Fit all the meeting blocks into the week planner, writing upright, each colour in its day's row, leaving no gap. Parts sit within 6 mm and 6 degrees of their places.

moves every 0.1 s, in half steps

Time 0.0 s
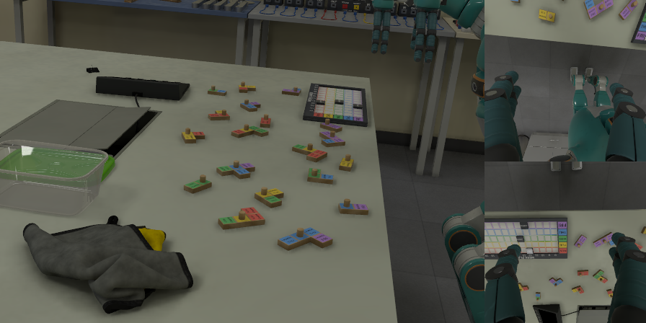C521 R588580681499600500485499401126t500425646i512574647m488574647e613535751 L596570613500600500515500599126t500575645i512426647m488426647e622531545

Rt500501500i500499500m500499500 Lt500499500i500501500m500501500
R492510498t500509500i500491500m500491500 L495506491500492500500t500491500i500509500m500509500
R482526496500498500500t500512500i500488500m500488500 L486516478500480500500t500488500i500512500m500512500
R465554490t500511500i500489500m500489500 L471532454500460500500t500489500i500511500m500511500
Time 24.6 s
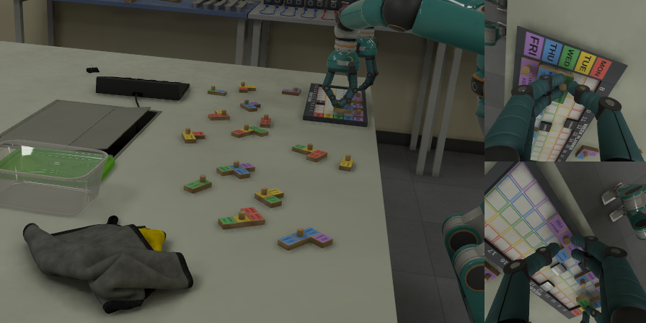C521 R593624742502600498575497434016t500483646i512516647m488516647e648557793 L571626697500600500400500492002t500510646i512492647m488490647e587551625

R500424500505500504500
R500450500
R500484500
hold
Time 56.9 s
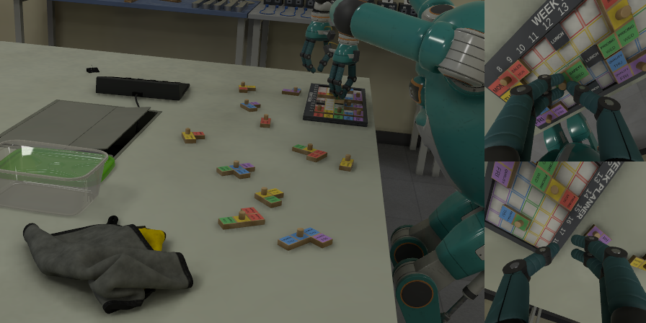C521 R562617762500600500410500457016t500483646i512516647m488516647e635548774 L577625717500600500577500564002t500510646i512490647m488491647e563559644

L500500500
hold
R500500500 L499502502
L499506502502500501500
L501508503504500502500
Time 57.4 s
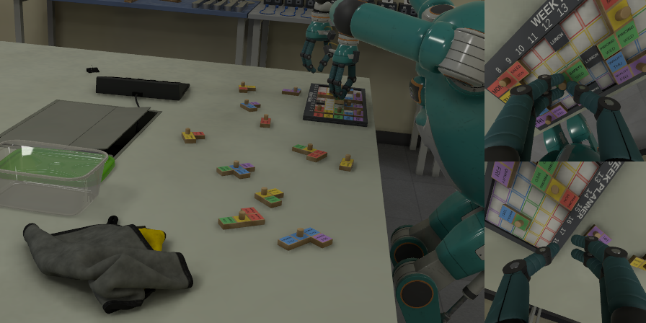C521 R562617762500600500410500456016t500483646i512516647m488516647e635548774 L577625717500600501577500564002t500510646i512490647m488491647e562559643

L500506500
L500506500
L500506500
L500508500
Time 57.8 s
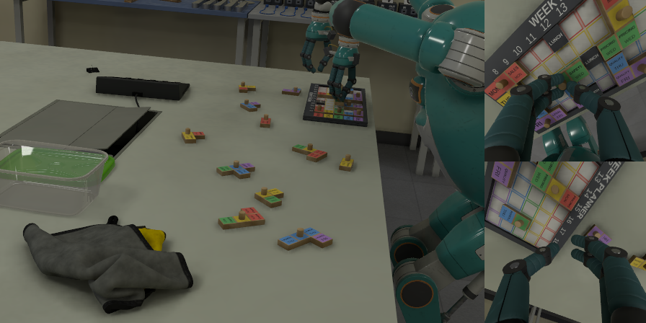C521 R562617762500600500410500456016t500483646i512516647m488516647e635548774 L577627717499600502577500564002t500510646i512490647m488491647e562560643

L500510500
L500510500
L501510503
L501508503
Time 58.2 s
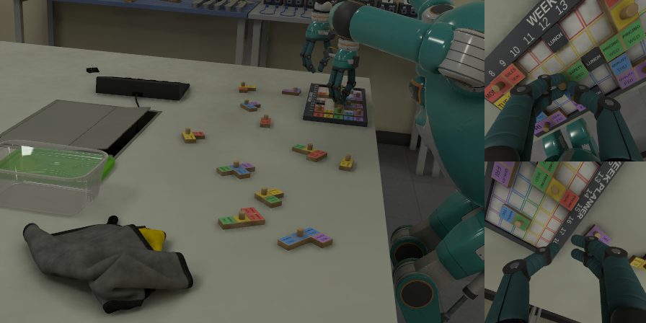C521 R562617762500600500410500456016t500483646i512516647m488516647e635548774 L577629717499600502577500564002t500510646i512490647m488491647e562561644

hold
hold
hold
L500500500t500499500m500501500
Lt500499500i500501500m500501500
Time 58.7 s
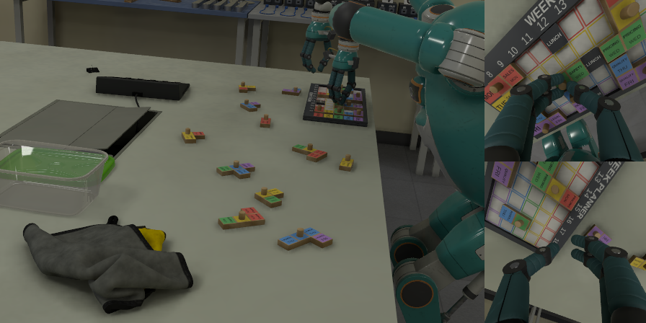C521 R562617762500600500410500456016t500483646i512516647m488516647e635548774 L577630718499600502577500564002t500510646i512490647m488491647e562562644

Lt500502500i500498500m500498500
Lt500503500i500497500m500497500
Lt500504500i500495500m500495500
Lt500506500i500493500m500493500
